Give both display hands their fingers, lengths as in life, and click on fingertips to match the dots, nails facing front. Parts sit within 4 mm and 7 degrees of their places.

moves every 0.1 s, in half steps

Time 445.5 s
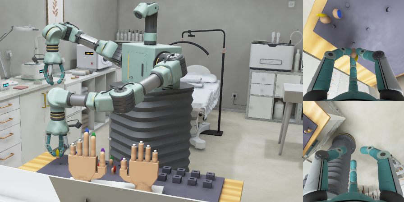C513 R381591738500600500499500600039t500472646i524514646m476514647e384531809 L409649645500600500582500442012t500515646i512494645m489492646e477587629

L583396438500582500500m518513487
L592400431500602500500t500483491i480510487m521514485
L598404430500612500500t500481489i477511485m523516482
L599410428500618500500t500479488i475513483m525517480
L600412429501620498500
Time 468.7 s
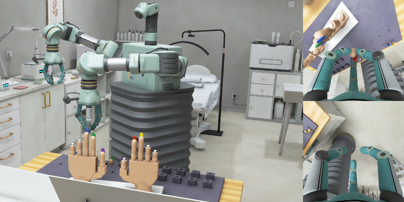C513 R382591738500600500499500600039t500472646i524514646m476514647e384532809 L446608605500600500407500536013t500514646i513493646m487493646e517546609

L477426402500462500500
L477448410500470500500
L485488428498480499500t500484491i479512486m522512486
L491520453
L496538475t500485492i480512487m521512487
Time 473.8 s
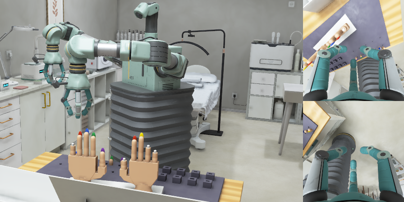C513 R382591738500600500499500600039t500472646i524514646m476514647e384532809 L436595605500600499405500533039t500527646i523486647m476486646e507539612

L465540633501534498500
L467554629500534500500
L467564625502534501500
L470570622502534501500
L469576619502534501500
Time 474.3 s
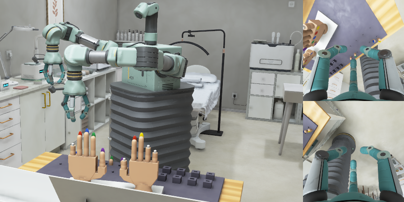C513 R382591738500600500499500600039t500472646i524514646m476514647e384532809 L429607630500600500416500554039t500527646i523486647m476486646e499543614

L471580615500534500500
L470586613500534500500
L472588609502534501500
L472592606502536501500
L474596603502534501500
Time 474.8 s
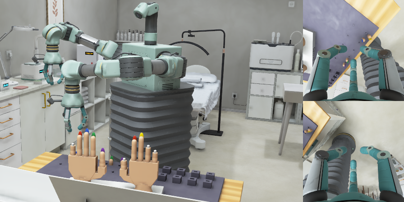C513 R381591738500600500499500600039t500472646i524514646m476514647e384532809 L422625652500600500431500573039t500527646i523486647m476486646e486554619

L475600597500532500500
L477602589500528500500
L482596573499520502500
L488588556501514503500
L494568534
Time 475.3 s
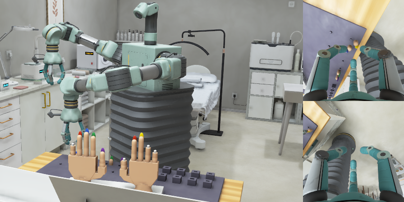C513 R381591739500600500499500600039t500472646i524514646m476514647e384532809 L418645668500600500444500583039t500527646i523486647m476486646e474566628

L500548516
L502526504
L503510499500500500500
L503502499
hold
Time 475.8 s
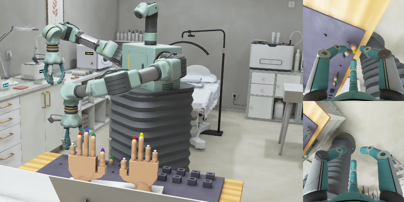C513 R381591738500600500499500600039t500472646i524514646m476514647e384532809 L417650669500600500445500583039t500527646i523486647m476486646e472571629

hold
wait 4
L505498499
hold
hold
hold
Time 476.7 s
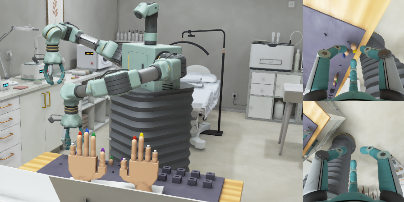C513 R381591738500600500499500600039t500472646i524514646m476514647e384532809 L418650669500600500445500583039t500527646i523486647m476486646e472571629

L503512499t500496500i496502500m503502500
L504528500500498500500i496503500
L504542500t500496500i495503500m503502500
L504544500t500496500i495503500m504502500
L504536500t500496500i495503500
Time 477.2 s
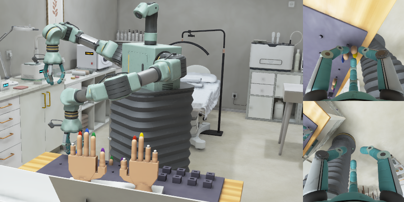C513 R381591738500600500499500600039t500472646i524514646m476514647e384532809 L418657669500600500444500583027t500521646i518490647m480488646e472575630

L504526500t500496500i495503500m504502500
Lt500496500i495503499m504502500
Lt500496500i495503499m504502500
L502500501t500496500i495503500m504502500
Lt500501500i501500500m504502500
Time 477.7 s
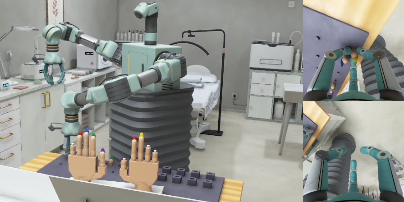C513 R381591738500600500499500600039t500472646i524514646m476514647e384532809 L418659669500600500444500583017t500517647i512493647m485491647e472577630

Lt500499500i499501500m500501500
L503496499t500491496i489507493m510506494
L503482499t500483492i480512487m518511488
L504462498500498500500t500483491i479512486m519511488
L505428487500494500500
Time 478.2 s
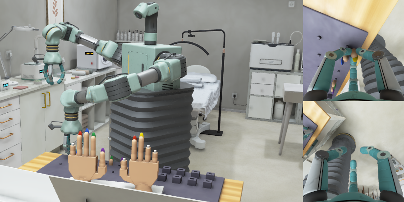C513 R381591738500600500499500600039t500472646i524514646m476514647e384532809 L418657669500600500444500583013t500515646i511493646m487492645e472576630

L509400473500486500500
L514382453500478500500e532436466
L518380434500468500500e541436462
L523386418500464500500e552438456
L523392407500460500500e556434461
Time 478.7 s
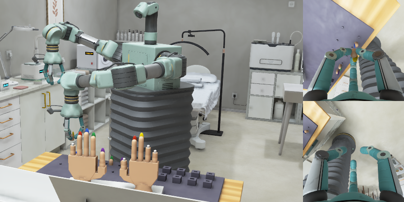C513 R381591738500600500499500600039t500472646i524514646m476514647e384531809 L420634658500600500430500571013t500515646i511493646m487492645e479563623

L525400399500460500500
L527406393500458500500
L527412388500460500500
L528416382500460500500
L529426380500460500500
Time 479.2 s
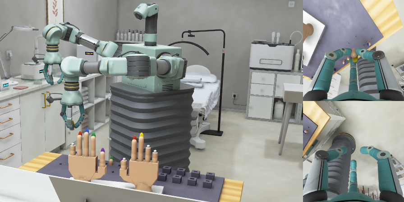C513 R381591738500600500499500600039t500472646i524514646m476514647e384532809 L425617636500600500413500549013t500515646i511493646m487492645e492552616

L530430376500458500500
L531436374500460500500
L530440371500460500500
L531448370500460500500
L531454370500460500500
